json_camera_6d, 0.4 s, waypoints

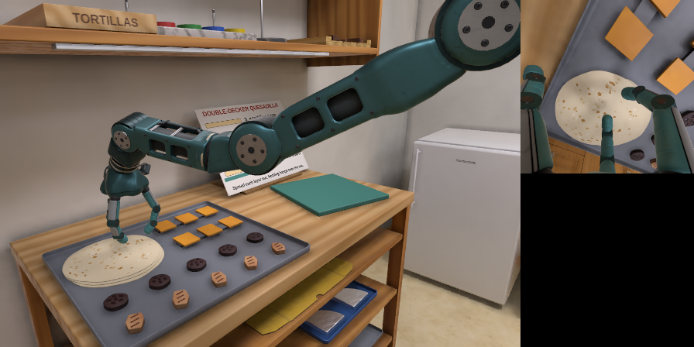R -294 129 782, 3 96 29, 75 17 -64, 96, tips 0 -102 144, 29 17 153, -29 17 153. Base. Camera 384, -3 -96 -28
{"arm": {"position": [-0.294, 0.129, 0.782], "rotation": [0.660, -0.232, 0.714, 0.751, 0.168, -0.639], "gripper": 0.096, "thumb": [0.000, -0.102, 0.144], "index": [0.029, 0.017, 0.153], "middle": [-0.029, 0.017, 0.153]}, "base": [0.000, 0.000, 0.000]}

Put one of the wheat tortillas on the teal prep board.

{"arm": {"position": [-0.292, 0.149, 0.789], "rotation": [0.672, -0.227, 0.705, 0.741, 0.174, -0.649], "gripper": 0.097, "thumb": [0.000, -0.102, 0.144], "index": [0.029, 0.017, 0.153], "middle": [-0.029, 0.017, 0.153]}, "base": [-0.001, 0.000, 0.000]}
